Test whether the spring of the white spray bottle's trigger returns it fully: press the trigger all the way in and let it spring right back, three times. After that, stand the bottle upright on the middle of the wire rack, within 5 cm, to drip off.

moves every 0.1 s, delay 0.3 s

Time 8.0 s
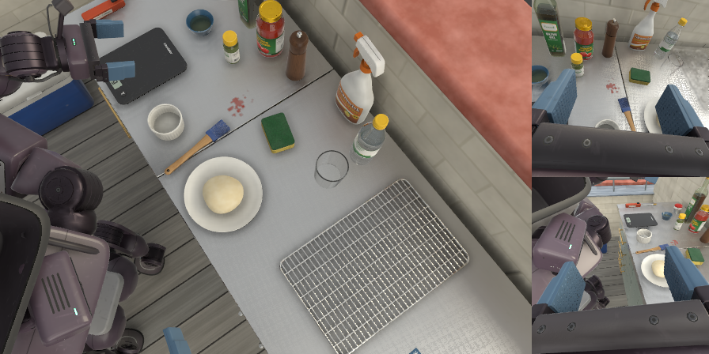C573 R454669233458518589587479545094e468740157 L431681369590532530533493406094e313709356

hold
L507502500
L519504500501499500500
L526505499501498499500
L525505499e513478510
L521505499501499500500e519495525
L521505500501499500500e535522552
L522504499e551540567
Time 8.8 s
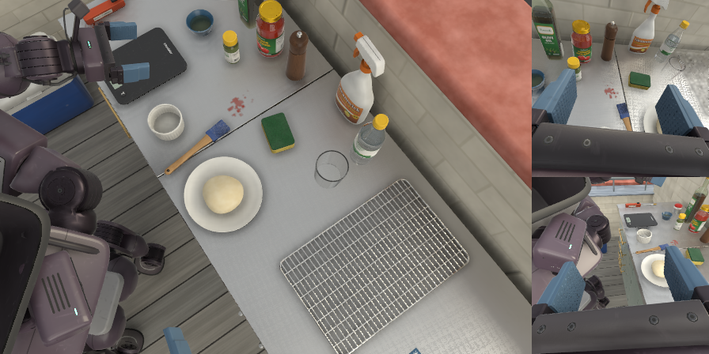C573 R454669233458518589587479545094e468740157 L438683369590531531535493407094e315702357

L525504499501499499500e564543567
L530505498501498499500e566529554
L534505497501497499500e554506535
L539507496502497499500
L545508495502497499500
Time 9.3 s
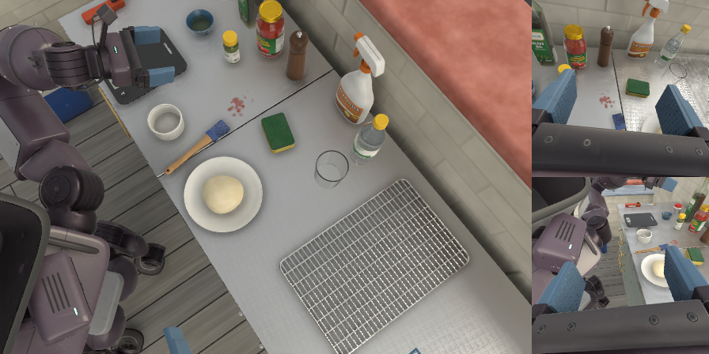C573 R454669233458518589587479545094e468740157 L450685368590529533536494407094e336713382

L551509495502497499500
L553510496502497499500
L554510495502497498500e556479510
L554509494502497498500e556481507
L553509495503497499500e560492505
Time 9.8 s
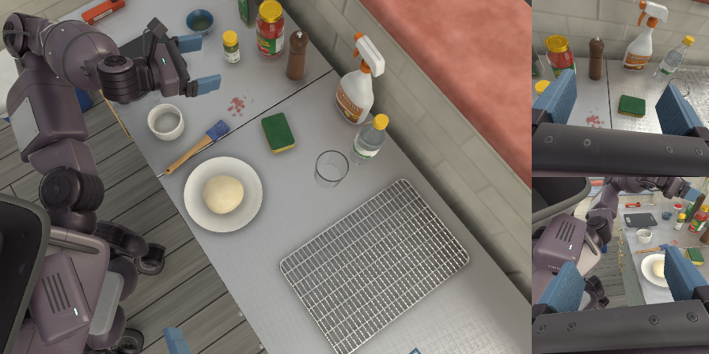C573 R454669233458518589587479545094e468740157 L473689366588527539541496409094e363708395

L553510496503497499500e562502503
L554511497502497498500e558502499
L553510498502497498500e553498495
L552511500502497498500e549497492
L553513502502497499500e547501491
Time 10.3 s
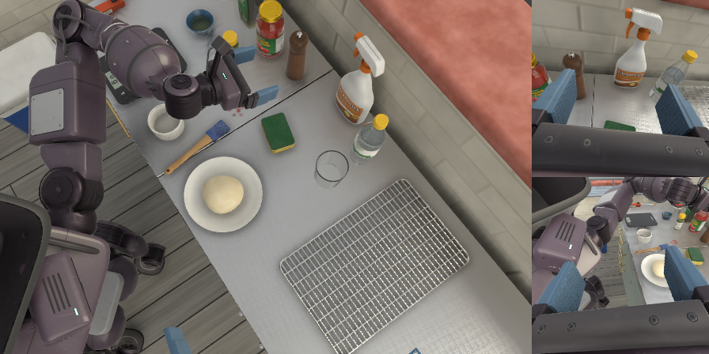C573 R454669233458518589587480545094e468740157 L502694364587523544546498411094e394702399

L552515505502497499500e544506490
L550514509502497498500
L543514512502497498500
L532512513502498499500
L519509511
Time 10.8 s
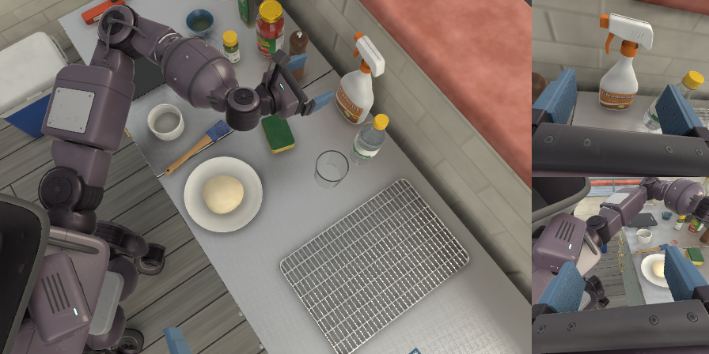C573 R454669233458518589587479545094e468740157 L529701364584519550551499414094e420702395

hold
hold
hold
L500500501
L501501501
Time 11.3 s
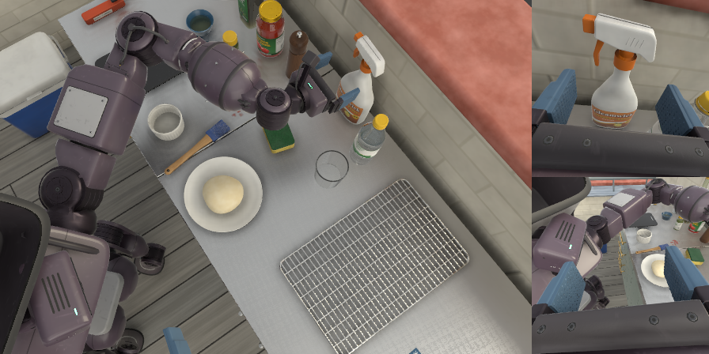C573 R454669233458518589587479545094e468740157 L541705369583517552553500415094e430703391

L505505505
L510509510500500500492
L517514516
L522517519500501500488
L525513520
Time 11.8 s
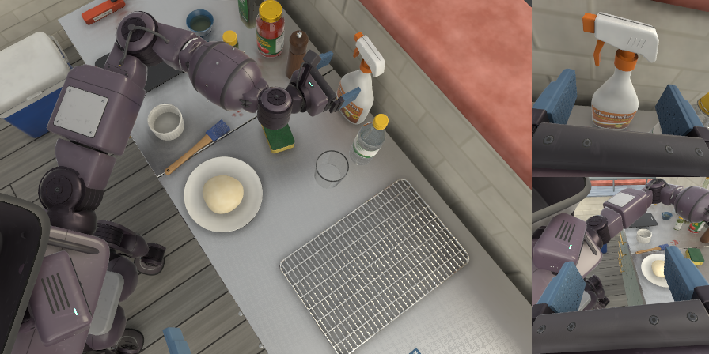C573 R454669233458518589587479545094e468740157 L542706369583517552553500415094e430703391

L525506518500500500497
L522501514
L517498510
L509498506
L503499502
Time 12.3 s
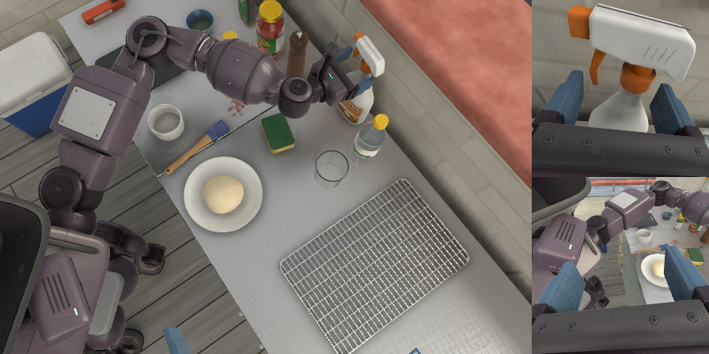C573 R454669233458518589587479545094e468740157 L555712379584517552553500415079e435704389

hold
hold
L500500500500500500467
hold
hold
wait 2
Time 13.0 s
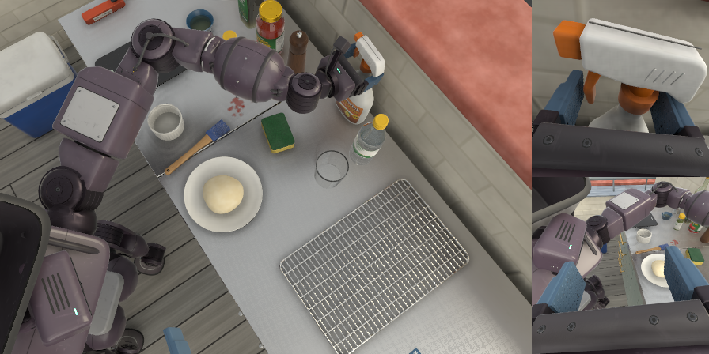C573 R454669233458518589587479545094e468740157 L558712381584517552553500415079e438704387

hold
hold
hold
L500500500501500501525
hold
hold
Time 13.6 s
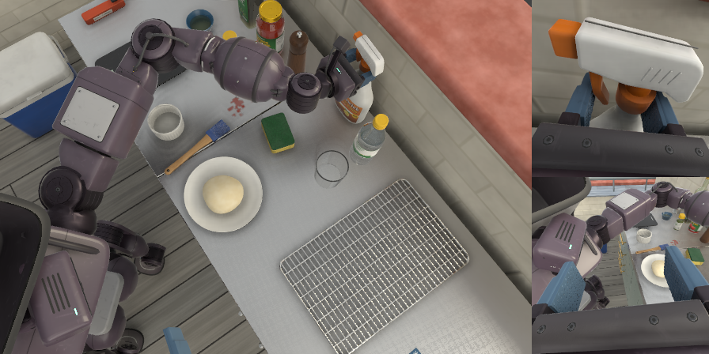C573 R454669233458518589587479545094e468740157 L558712381584517552553499415053e438704387

hold
hold
hold
hold
hold
hold
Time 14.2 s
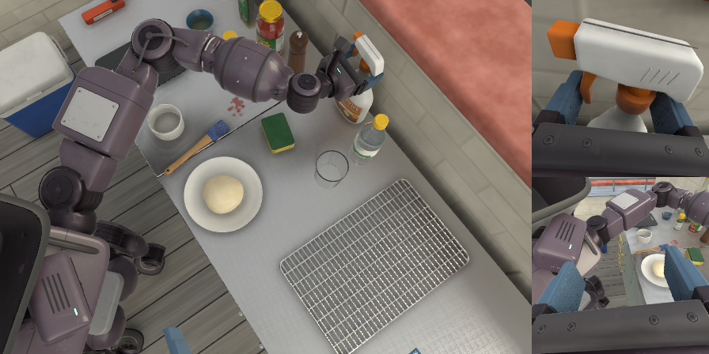C573 R454669233458518589587479545094e468740157 L558712381584518552553500415078e438704387

L500500500500500500468
hold
hold
hold
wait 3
L500500500501500500492
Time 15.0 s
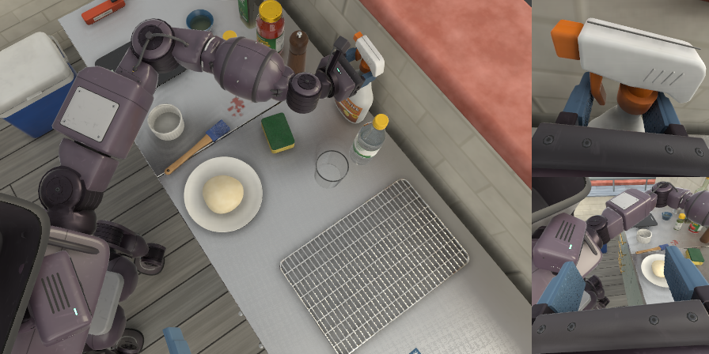C573 R454669233458518589587479545094e468740157 L558712381584518552553500415054e438704387

hold
hold
hold
hold
hold
hold
L500500500500500500525
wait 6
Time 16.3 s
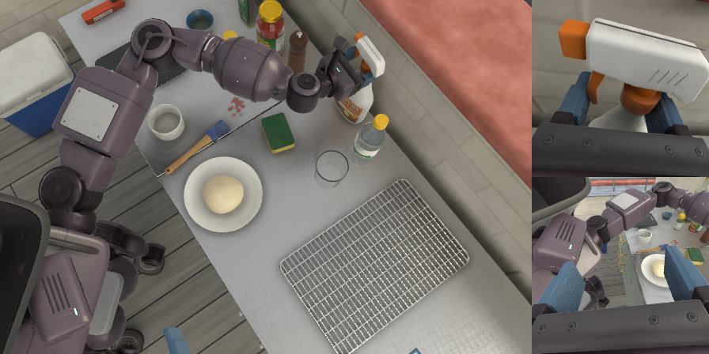C573 R454669233458518589587479545094e468740157 L558712381584517552553499415069e438704387

hold
L500500500500500500468
hold
hold
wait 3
L500500500501500501500
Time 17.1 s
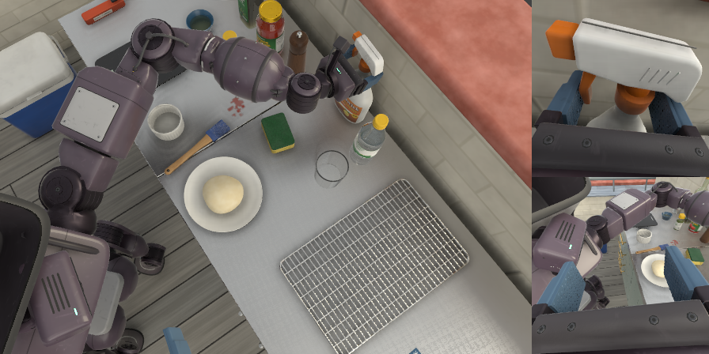C573 R454669233458518589587479545094e468740157 L558712381584517552553500415069e438704387

hold
L500500500501500501492
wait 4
L500500501501500500535
hold
L500500500501500501500
hold
hold
hold
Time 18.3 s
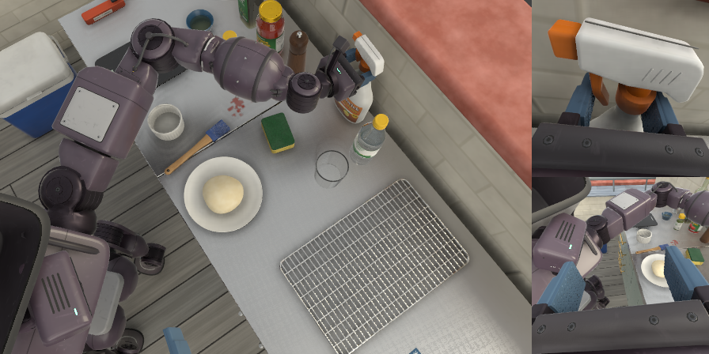C573 R454669233458518589587479545094e468740157 L558712381584517552553499415055e438704387

hold
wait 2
L492501496
L483501492
L479501489
L482501489500500500482
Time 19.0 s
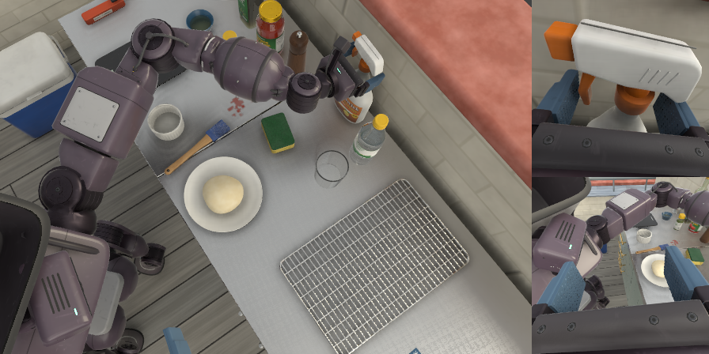C573 R454669233458518589587479545094e468740157 L558712381584518552553500415088e438704387

L492501488
L500499489
L503499492
hold
hold
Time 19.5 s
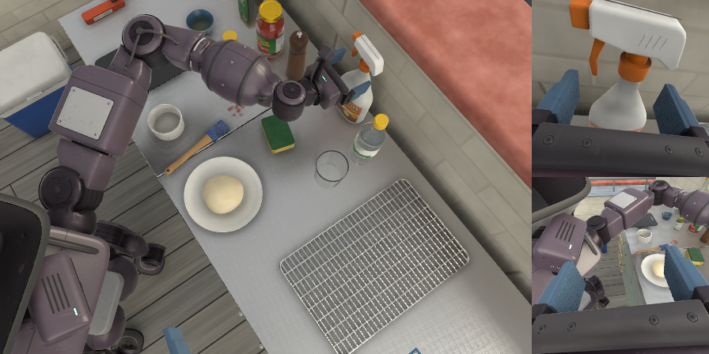C573 R454669233458518589587479545094e468740157 L550712376584517552553500415086e433704390

L501500500500500499472
hold
hold
hold
hold
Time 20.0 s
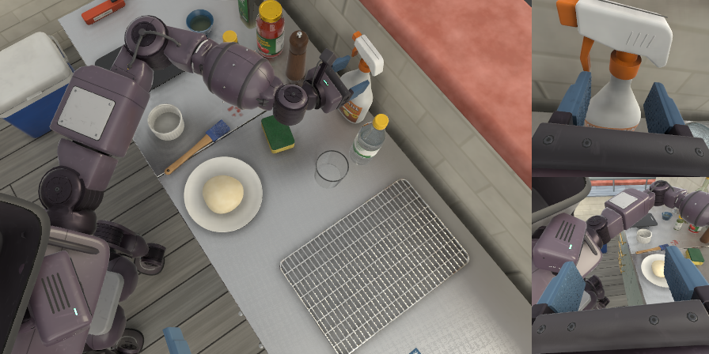C573 R454669233458518589587479545094e468740157 L551712374584517552553500415056e435704389

hold
L507499505500500501500
L514499509
L516499510
L513499508
L507499505
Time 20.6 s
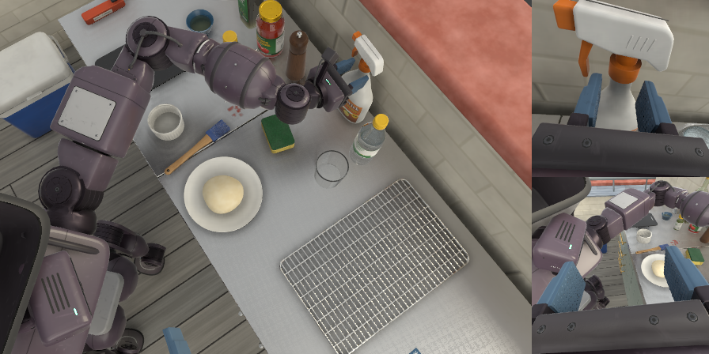C573 R454669233458518589587479545094e468740157 L553712375584518552553500415042e435704389

hold
hold
L500500500500500500496
hold
hold
hold
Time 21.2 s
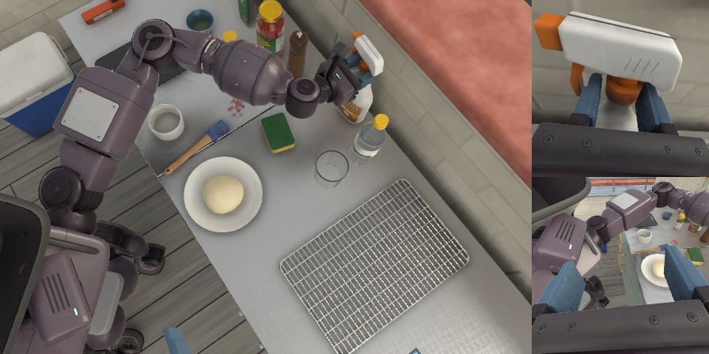C573 R454669233458518589587479545094e468740157 L558712378584518552553500415042e438704387

L500500500500500500484
hold
hold
hold
hold
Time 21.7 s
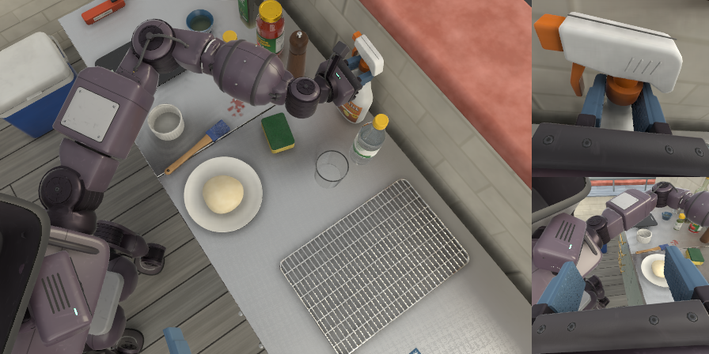C573 R454669233458518589587479545094e468740157 L558712378584518552553500415033e438704387

hold
L495491498500501500500
L490481496500502500500
L483468492500503500500
L477459488500505499500
L472457483499506499500
L471457478500506499500
L472459471500507499500
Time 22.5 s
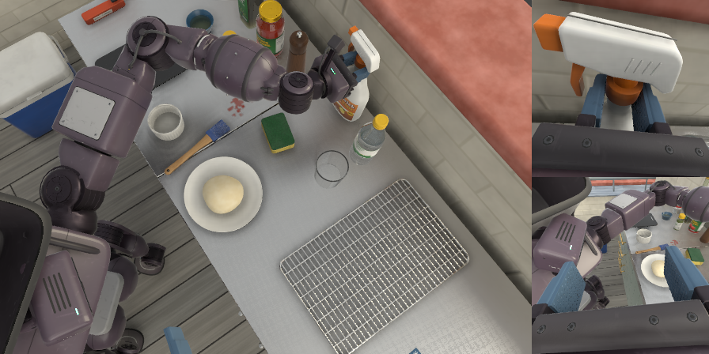C573 R454669233458518589587479545094e468740157 L553703376585519549550501413033e435704388

L475461465500508499500
L480465458500509499500
L487469451500509499500
L496475446500509499500
L504481444500509499500
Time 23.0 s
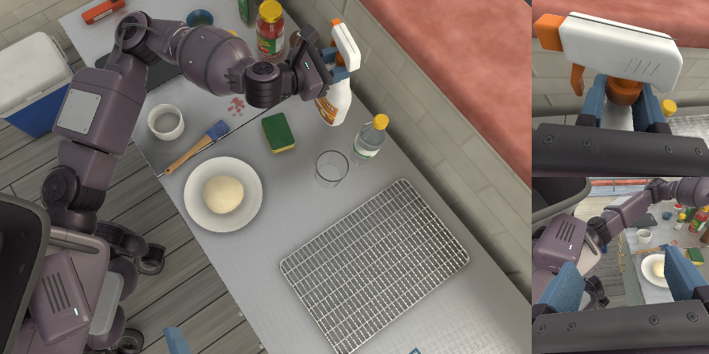C573 R454669233458518589587479545094e468740157 L538683362591519538538500408033e429704392

L510488443500510499500
L514493443500511499500
L518498444500510499500e531494479
L521503445501510499500e532497477
L523508446501510500500e531499475
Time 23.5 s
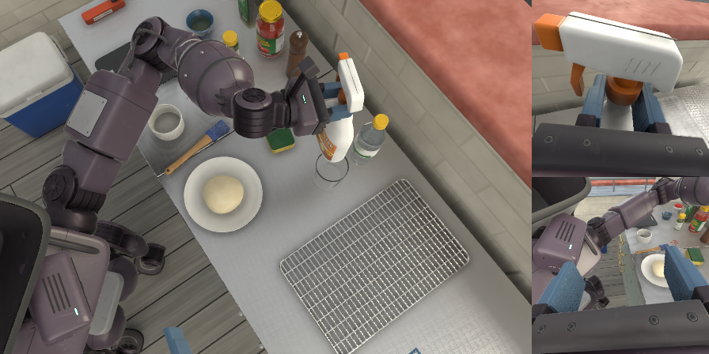C573 R454669233458518589587480545094e468740157 L538674337595518523524500403033e440700385

L523510448500510500500e528499475
L523513450500510500500e526501475
L524517452501510499500
L524521453501509499500
L523524454501509500500
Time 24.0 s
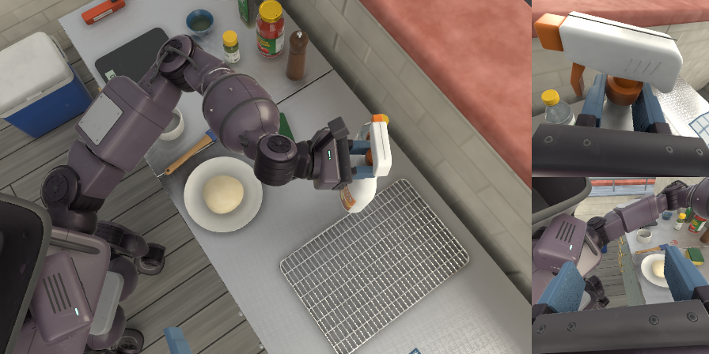C573 R454669233458518589587479545094e468740157 L550678306598518504504499400033e455699372

L521527456500509500500
L520530460500508500500e520512476
L517531466501507500500
L513530473501505500500
L508524483500504499500
